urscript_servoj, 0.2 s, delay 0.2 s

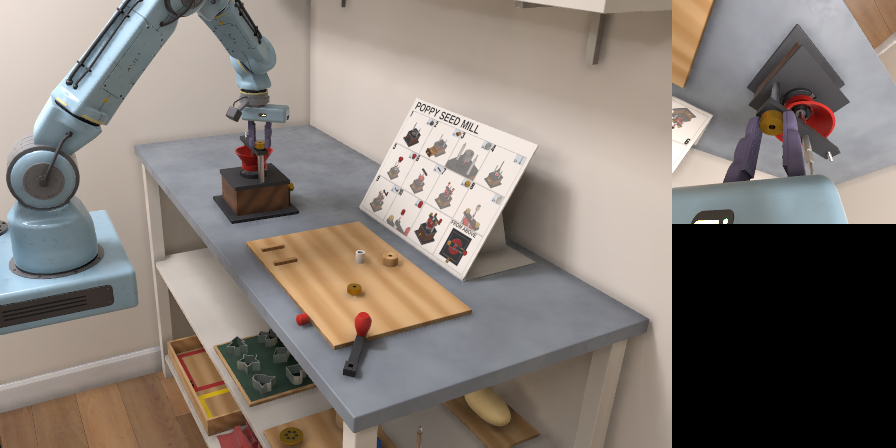R joints 4 35 37 102 -43 61 -25, 524 188 183, -1 -1 -100, -80 59 1, 24. Torso joints 585. Camera 16 -1249 644, 41 82 -40, 90 -44 2
servoj([0.0681, 0.6194, 0.6540, 1.7804, -0.7515, 1.0719, -0.4335])
rq_move(170)
set_torso([0.585])

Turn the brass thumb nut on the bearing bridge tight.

servoj([-0.0597, 0.5961, 0.4644, 1.7463, -0.6070, 1.0347, 0.3536])
rq_move(254)
